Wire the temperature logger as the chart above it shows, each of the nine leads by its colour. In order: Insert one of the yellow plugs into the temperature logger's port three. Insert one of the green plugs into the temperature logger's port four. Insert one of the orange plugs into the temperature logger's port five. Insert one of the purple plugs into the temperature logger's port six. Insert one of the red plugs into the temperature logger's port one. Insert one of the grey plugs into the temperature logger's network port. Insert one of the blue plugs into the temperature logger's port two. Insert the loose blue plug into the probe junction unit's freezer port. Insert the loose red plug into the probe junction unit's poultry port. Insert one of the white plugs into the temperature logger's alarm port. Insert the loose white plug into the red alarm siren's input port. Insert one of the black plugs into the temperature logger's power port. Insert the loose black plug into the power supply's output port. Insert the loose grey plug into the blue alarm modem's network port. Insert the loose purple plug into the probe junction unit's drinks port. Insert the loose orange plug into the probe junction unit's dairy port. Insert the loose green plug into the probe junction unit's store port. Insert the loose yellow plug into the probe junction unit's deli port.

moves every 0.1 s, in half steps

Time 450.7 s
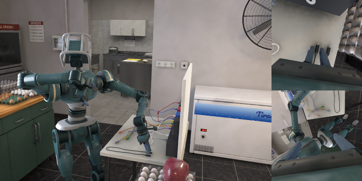C514 R436591583518563576481578440110e355567564 L526689602533594490472500404021e514619680

L500510500
L500512500
L500512500
L500500500
hold
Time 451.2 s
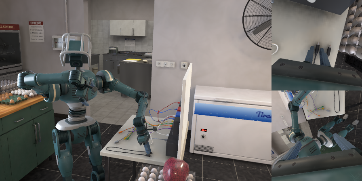C514 R436591583518563576481578440110e355567564 L526690602533594490472500404020e514619680

hold
hold
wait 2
L501500498500500500480
hold
hold
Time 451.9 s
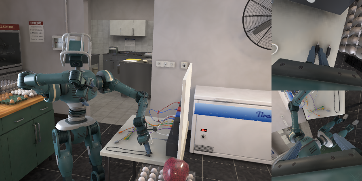C514 R436591583518563576481578440110e355567564 L526690602533594490472500404014e514619680

hold
hold
hold
L501478503
L503452507
L514428523
